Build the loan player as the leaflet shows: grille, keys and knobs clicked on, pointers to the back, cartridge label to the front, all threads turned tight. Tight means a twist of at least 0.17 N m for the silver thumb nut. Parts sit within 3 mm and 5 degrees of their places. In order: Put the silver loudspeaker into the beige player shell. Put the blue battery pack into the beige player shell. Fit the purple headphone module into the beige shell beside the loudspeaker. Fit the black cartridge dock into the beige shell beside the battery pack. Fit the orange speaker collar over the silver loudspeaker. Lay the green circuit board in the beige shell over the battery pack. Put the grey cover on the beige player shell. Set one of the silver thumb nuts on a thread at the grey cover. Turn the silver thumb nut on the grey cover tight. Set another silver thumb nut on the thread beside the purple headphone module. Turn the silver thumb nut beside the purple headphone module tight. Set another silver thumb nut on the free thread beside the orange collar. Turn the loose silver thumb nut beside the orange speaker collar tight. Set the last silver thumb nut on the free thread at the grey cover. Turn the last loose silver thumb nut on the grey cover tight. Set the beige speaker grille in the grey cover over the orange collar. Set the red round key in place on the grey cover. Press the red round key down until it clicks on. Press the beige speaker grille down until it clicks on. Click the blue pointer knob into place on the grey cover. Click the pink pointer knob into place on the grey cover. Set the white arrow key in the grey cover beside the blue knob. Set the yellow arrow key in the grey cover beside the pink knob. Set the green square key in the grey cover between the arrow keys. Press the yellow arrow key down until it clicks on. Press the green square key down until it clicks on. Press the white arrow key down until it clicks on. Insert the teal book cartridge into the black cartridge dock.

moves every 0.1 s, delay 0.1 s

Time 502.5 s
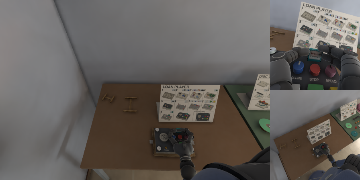C547 R574709349508513599599488493029t500473660i515517657m485532662e653649220

R500501499
hold
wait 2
R499500500t500505498m500491496
Rt500500499m500499500
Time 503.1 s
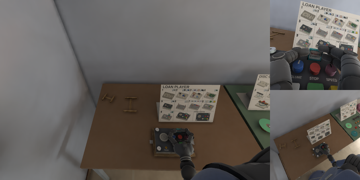C547 R574709349508514599599489493029t500473660i515517657m485532662e653649220

Rt500498500i500502500m500502500
R499498499t500497500i500503500m500503500
R499497499t500496500i500505500m500505500
R499495500t500493500i500512502m500505503
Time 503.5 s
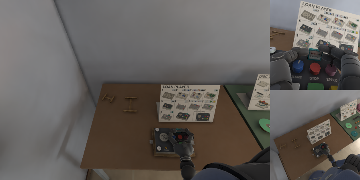C547 R574710349508514599599489493031t500472659i515518657m485532662e653649220

R499493500t500495499i500512502m500501499
R499491500i500510502m500497498
R499488499
R499484499
